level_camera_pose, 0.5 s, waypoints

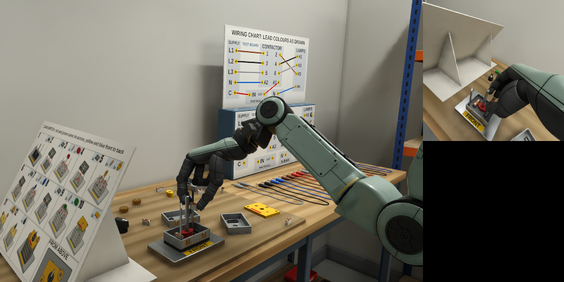R -33 279 741, -26 93 -24, -86 -11 50, 20, tips 20 38 148, 31 76 150, 8 77 150, -13 49 77. Base. Camera 399, 0 19 98, 100 -2 0
R492570435474593476414489550020t500500500i500500500m500500500r500500500 B500500500

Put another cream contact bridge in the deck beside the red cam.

R492581435473593476415489551017t500501500m500498500
